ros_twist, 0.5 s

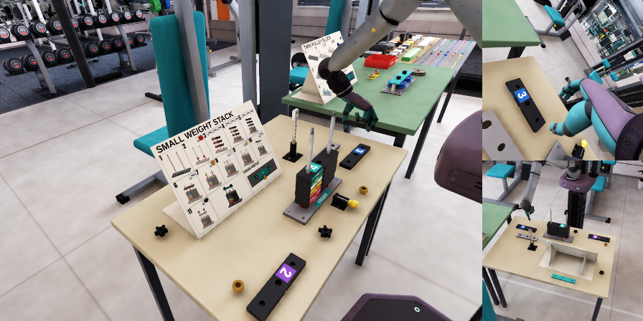R 485 -206 160, -10 8 -99, -83 -55 4, 61, tips 15 9 125, 24 85 126, 7 85 126, -10 40 66, -21 39 60. Base. Camera 46 680 640, 66 -51 -56, -64 -77 -5

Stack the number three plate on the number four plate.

twist: {linear: {x: 0.008, y: -0.072, z: -0.134}, angular: {x: 0.02, y: 0.00, z: -0.68}}
gripper: {position: 0.062}
thumb: {thumb_x: 0.000, thumb_y: 0.000, thumb_z: 0.000}
index: {index_x: 0.000, index_y: 0.000, index_z: 0.000}
middle: {middle_x: 0.000, middle_y: 0.000, middle_z: 0.000}
ring: {ring_x: 0.000, ring_y: 0.000, ring_z: 0.000}
little: {little_x: 0.000, little_y: 0.000, little_z: 0.000}
cmd_vel: {linear: {x: 0.000, y: 0.000}, angular: {z: 0.000}}
